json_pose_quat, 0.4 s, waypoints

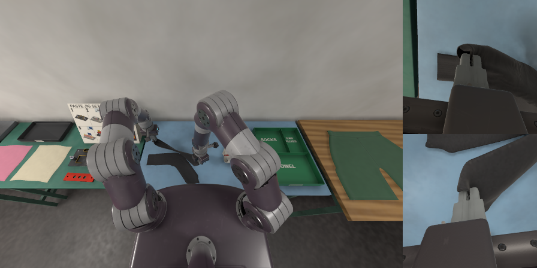R 327 6 122, 0 0 -100, 82 57 0, 3. L 484 309 122, 2 0 -100, 4 -100 0, 3. Base. Head 0 56. Camera 13 1 867, 56 0 -83, 0 -100 0
{"right": {"position": [0.327, 0.006, 0.122], "rotation": [0.002, -0.466, -0.885, 0.000], "gripper": 0.003}, "left": {"position": [0.484, 0.309, 0.122], "rotation": [0.000, -1.000, -0.021, -0.008], "gripper": 0.003}, "base": [0.000, 0.000, 0.000], "head": [0.001, 0.971]}

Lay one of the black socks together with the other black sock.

{"right": {"position": [0.268, 0.026, 0.063], "rotation": [0.002, -0.463, -0.887, 0.002], "gripper": 0.002}, "left": {"position": [0.422, 0.333, 0.062], "rotation": [0.000, -1.000, -0.025, 0.002], "gripper": 0.004}, "head": [0.002, 0.972]}
